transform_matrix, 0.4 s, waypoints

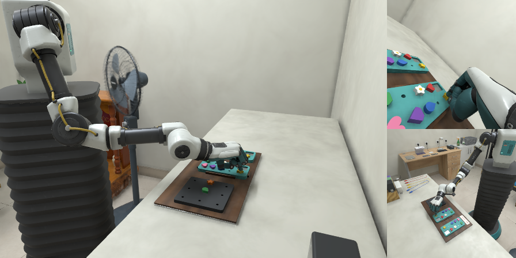R 584 -413 39, 54 0 -84, 84 0 54, 0, tips 21 44 80, 17 48 125, 6 43 74, -10 40 66, -23 39 59. Base. Camera 244 -1144 452, 23 91 -33, 97 -25 0
matrix: 0.004 0.839 0.545 0.584 1.000 -0.002 -0.003 -0.413 -0.001 0.545 -0.839 0.039; gripper: 0.000; thumb: 0.021 0.044 0.080; index: 0.017 0.048 0.125; middle: 0.006 0.043 0.074; ring: -0.010 0.040 0.066; little: -0.023 0.039 0.059
base: 0.000 0.000 0.000

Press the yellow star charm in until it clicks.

matrix: 0.005 0.846 0.533 0.580 1.000 -0.004 -0.002 -0.413 0.000 0.533 -0.846 0.018; index: 0.017 0.048 0.124
